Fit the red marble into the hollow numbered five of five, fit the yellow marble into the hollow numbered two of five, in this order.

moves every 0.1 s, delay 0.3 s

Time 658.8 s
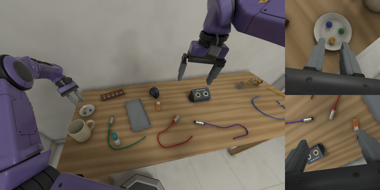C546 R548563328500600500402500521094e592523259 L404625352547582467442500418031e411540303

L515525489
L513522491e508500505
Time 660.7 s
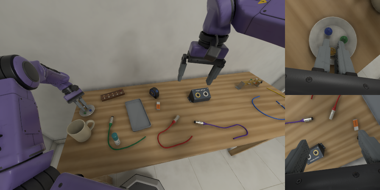C546 R548563328500600500402500521094e593523259 L410635348547582467442500418015e414540305

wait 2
L502490501
L504480504501500502500
L513471513505500507500
L523469523509500512500
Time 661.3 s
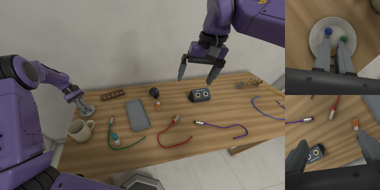C546 R548563328500600500402500521094e593523259 L410635348547582467442500418015e414540305

L536476535511500516500
L545485544513500518500
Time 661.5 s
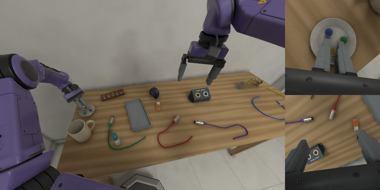C546 R548563328500600500402500521094e593523259 L411632348546583468442500418015e416537304

L550494549513500519500
L552499551514500519500
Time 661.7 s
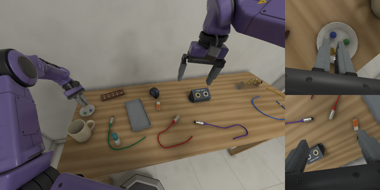C546 R548563328500600500402500521094e593523259 L415627352540587472442500418015e422533303

L549502549514500519500
L545505544514500518500e557510506
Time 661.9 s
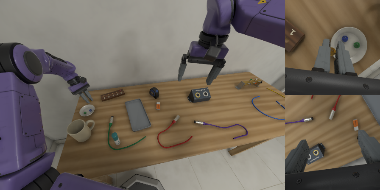C546 R548563328500600500402500521094e593523259 L421625359531592478442500418015e430531304

L533511533513500517500
L520516522511500515500
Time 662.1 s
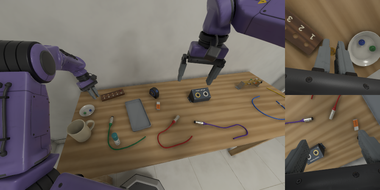C546 R548563328500600500402500521094e593523259 L429625367521597484442499418015e439532305

L509514512508500510500
hold
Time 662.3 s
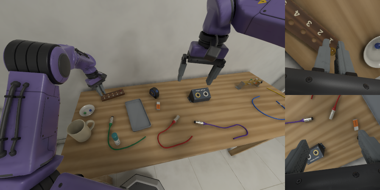C546 R548563328500600500402500521094e593523259 L436625374511599491442499418015e448533306

hold
hold
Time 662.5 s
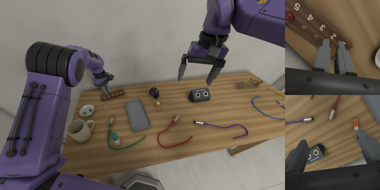C546 R548563328500600500402500521094e592523259 L439628377503600497442499418015e453535306

hold
hold
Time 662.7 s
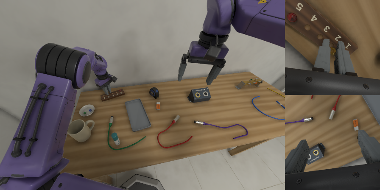C546 R548563328500600500402500521094e593523259 L440629378500600500442500418015e454535306

L500508500
L500515500
